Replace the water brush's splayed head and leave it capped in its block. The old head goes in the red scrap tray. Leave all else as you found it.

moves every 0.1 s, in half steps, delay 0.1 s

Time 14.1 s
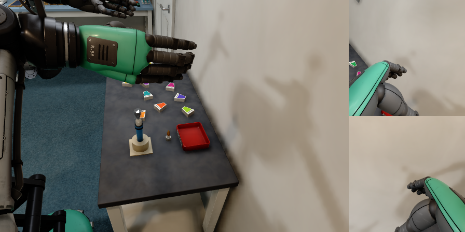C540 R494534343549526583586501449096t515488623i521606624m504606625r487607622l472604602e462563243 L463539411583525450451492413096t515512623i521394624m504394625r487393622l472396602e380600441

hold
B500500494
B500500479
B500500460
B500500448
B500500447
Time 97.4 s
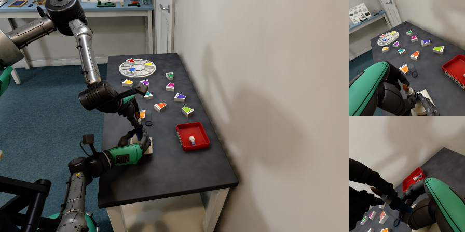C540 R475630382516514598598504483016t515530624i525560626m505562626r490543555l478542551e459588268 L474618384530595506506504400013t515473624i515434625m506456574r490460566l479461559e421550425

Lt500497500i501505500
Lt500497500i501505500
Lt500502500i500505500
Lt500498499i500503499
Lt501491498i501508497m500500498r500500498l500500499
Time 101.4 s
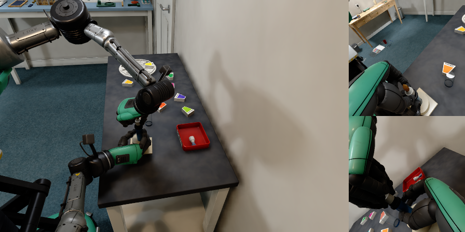C540 R475630382516514598598504483016t515530624i524560626m505562626r490543555l478542551e459588269 L474618383510595528595500468006t515469624i516442625m507455563r490457556l478459551e432549409

Lt502488496i502510496
L500500500500498500500t501496499i501504499
L500500500500492500500t500501500i500499500
L500498500500476500500t500501500
L502500501498454499500t500502500i499498500
L504500500497422498500t500502500i499498500e503518507
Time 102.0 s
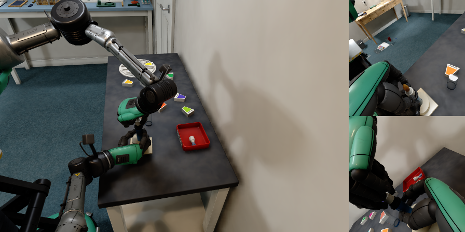C540 R475630382516514598598504483016t515530624i524560626m505562626r490543555l478542551e459588269 L473618383507596529598500479009t515471624i516440625m507455563r490457556l478459551e432550409

L506500501497396498500t500505500i499493500m500500502r500501501l500501501
L506500501496384500500t501506500i500492500m500499504r500501502l501503503e486518534
L505500503494382499500t500503500i500494500m500501505r500502506l500502505
L504500505495380497500m500502507r500501504
L503500507495380497500t500499500r500503504l500500502
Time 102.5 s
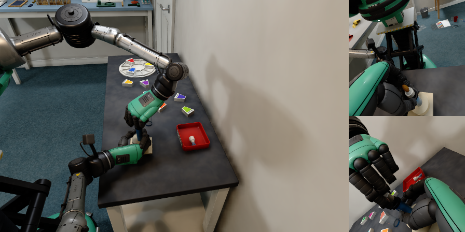C540 R475630382516514598598504483016t515530624i524560626m505562626r490543555l478542551e459588269 L474619383483596520575499566019t515477624i515431626m507455567r490459560l478461555e430555415

L503500507494380499500m500500502r500502503l501499503e423522596
L503498507494382499500m499500502r500501503
L500498507495380497500l500500502
L499498506495380497500m500500502r500499501l500500501
L497498505495384497500m500500502r500499501l500500501e387494562
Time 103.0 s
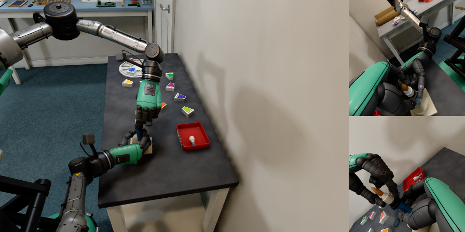C540 R475630382516514598598504483016t515530624i524560626m505562626r490543555l478542551e459588269 L475619384477597493479502598017t515476624i515431626m506457572r490461564l478460558e410559438

L497500505495390497500r500499501
L496498502496404495500
L496500500497420498500r500500501l501501501e436490517
L496498500497428498500
L497500501497430498500e463510510
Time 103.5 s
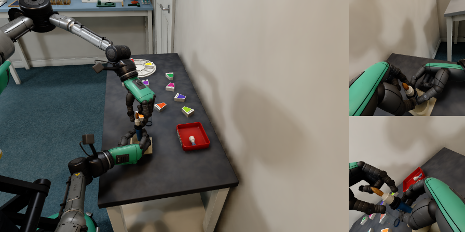C540 R475630382516514598598504483016t515530624i524560626m505562626r490543555l478542551e459588269 L474619384493597476412505548017t515476624i515431626m506457574r490460566l479461560e386557448

L497498501497430498500e472526511
L496500502497430501500
L499500502498426499500
L500498500498418499500
L498498499497410498500
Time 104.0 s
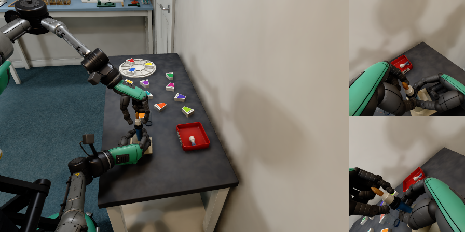C540 R475630382516514598598504483016t515530624i524560626m505562626r490543555l478542551e459588269 L474619384510596474401507486017t515476624i515431626m506457574r490460566l479461560e381560450

L498498499497400498500
L497500498497390498500e620460447
L498500496498382499500
L499500494497380501500e636474412
L497502493497392501500
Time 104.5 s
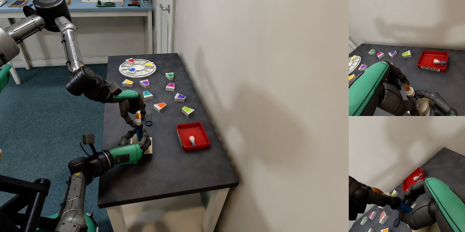C540 R475630382517514598598504483016t515530624i524560626m505562626r490543555l478542551e458587269 L474618384530595490453505412017t515476624i515431626m506457574r490460566l479461560e403553441

L499500494499414502500e579502433
L498498496499444502500
hold
Rt502527490
hold
